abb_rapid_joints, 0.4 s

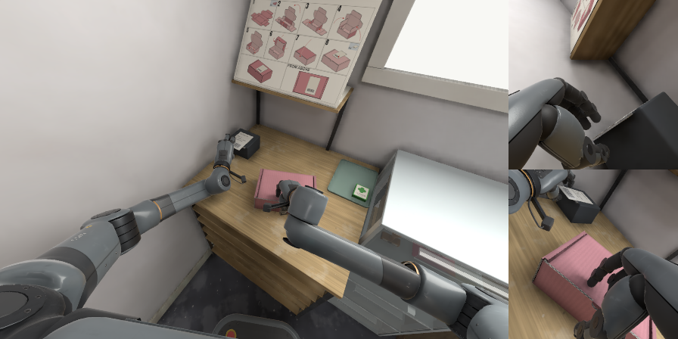R joints 26 40 -59 123 5 -76 71, 493 -34 831, 7 9 -99, 99 10 8, 32, tips 16 13 124, 27 80 125, 6 44 75, -13 41 67. L joints 37 34 -58 54 -79 -45 144, 762 198 831, 87 6 -50, -49 -5 -87, 32, tips 17 -23 124, 26 -71 125, 6 -71 124, -13 -40 67. Torso joints 621. Base. Camera 129 11 1376, 68 9 -73, 13 -99 0
T_ROB_R: MoveAbsJ [25.6,40.4,-59.1,123.1,5.3,-76.4,71.3], vmax, fine, tool0;
T_ROB_R: g_MoveTo 32.5;
T_ROB_R: Set_thumb [16.5,12.8,123.7];
T_ROB_R: Set_index [26.5,79.9,124.9];
T_ROB_R: Set_middle [5.6,43.7,75.0];
T_ROB_R: Set_ring [-13.1,40.7,67.0];
T_ROB_L: MoveAbsJ [37.2,34.0,-58.5,53.5,-78.5,-45.4,144.5], vmax, fine, tool0;
T_ROB_L: g_MoveTo 31.5;
T_ROB_L: Set_thumb [16.6,-22.7,123.7];
T_ROB_L: Set_index [25.7,-70.6,124.6];
T_ROB_L: Set_middle [5.6,-70.9,124.3];
T_ROB_L: Set_ring [-13.1,-40.2,66.6];
Set_torso [621.4];
Set_base [0.0,0.0,0.0];

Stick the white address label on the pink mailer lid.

T_ROB_R: MoveAbsJ [25.7,40.2,-59.1,122.7,5.5,-76.3,71.3], vmax, fine, tool0;
T_ROB_R: g_MoveTo 33.0;
T_ROB_R: Set_thumb [16.6,12.6,123.7];
T_ROB_R: Set_index [26.5,80.7,125.4];
T_ROB_R: Set_middle [5.6,43.7,75.4];
T_ROB_R: Set_ring [-13.2,40.7,67.1];
T_ROB_L: MoveAbsJ [37.4,33.8,-58.4,53.2,-78.4,-45.2,144.3], vmax, fine, tool0;
T_ROB_L: g_MoveTo 27.1;
T_ROB_L: Set_thumb [16.6,-26.7,123.7];
T_ROB_L: Set_index [25.7,-67.6,124.6];
T_ROB_L: Set_middle [5.6,-68.9,124.3];
T_ROB_L: Set_ring [-13.2,-40.7,67.2];
